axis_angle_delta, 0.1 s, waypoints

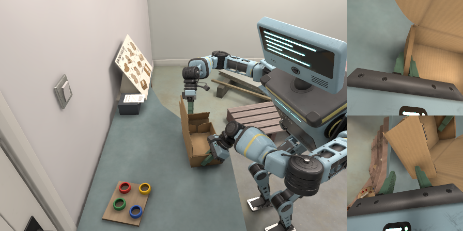R 529 -260 81, 20 54 -82, 41 71 57, 50. L 575 14 27, 61 -11 -79, -18 -98 0, 9. Base. Camera 906 652 864, -23 -74 -63, -95 31 -2

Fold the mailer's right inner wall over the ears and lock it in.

right position: 0.3 0.9 0.9; rotation: -0.49 -0.53 0.69 8.7; gripper: 5.6
left position: 0.0 -0.1 -0.6; rotation: -0.52 -0.84 0.14 1.1; gripper: 0.0
base: 0.0 0.0 0.0
